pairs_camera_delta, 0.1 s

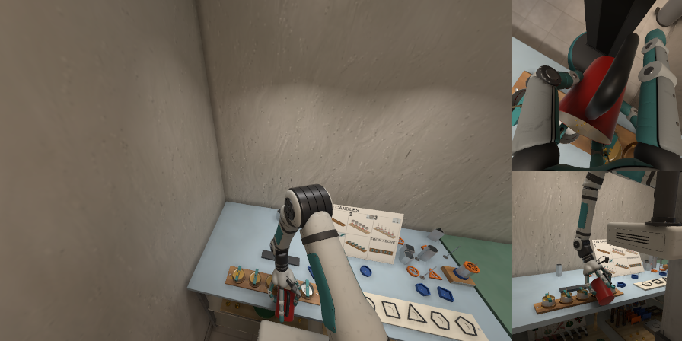R 135 586 780, 12 99 8, -81 5 59, 76, tips 0 -46 146, 99 -33 140, 26 37 146, -27 39 146, -89 -29 145. Base. Camera 1854, 0 -81 -59

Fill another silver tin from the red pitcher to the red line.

position x=+0 y=-5 z=-3 rotation rx=-4.1 ry=-0.6 rz=+0.8 grip=-15 thumb thumb_x=+0 thumb_y=+27 thumb_z=-10 index index_x=+1 index_y=+0 index_z=+0 middle middle_x=-10 middle_y=-20 middle_z=-7 ring ring_x=+11 ring_y=-22 ring_z=-7 little little_x=+0 little_y=+0 little_z=+0 | base forward=+0 left=+0 turn_left=+0.0
